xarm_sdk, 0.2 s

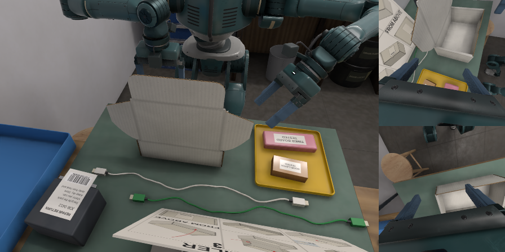R 428 -115 139, 0 0 -100, 0 100 0, 110. L 534 182 164, 32 -60 -73, -94 -15 -29, 110. Base. Camera 994 70 585, -66 -12 -74, -17 99 -1
right.set_servo_cartesian([427.8, -115.0, 139.3, 180.0, 0.1, 180.0])
right.set_gripper_position(850)
left.set_servo_cartesian([534.3, 181.6, 164.0, -158.1, -38.0, -95.1])
left.set_gripper_position(850)
base.move(0.0, 0.0, 0.0)

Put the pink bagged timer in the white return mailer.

right.set_servo_cartesian([427.7, -115.1, 138.7, 180.0, 0.0, 180.0])
left.set_servo_cartesian([526.0, 211.8, 158.4, -164.0, -28.5, -92.8])
